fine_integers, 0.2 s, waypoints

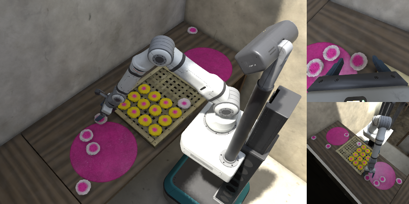R 614 296 74, 49 26 -83, 47 -88 0, 90. Base. Camera -155 822 1360, 36 -47 -80, -79 -62 1
61357,29615,7367,-27900,-7004,-8557,8964,0,0,0

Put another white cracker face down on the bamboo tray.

61391,29756,6840,-27849,-7120,-8539,8964,6,0,0
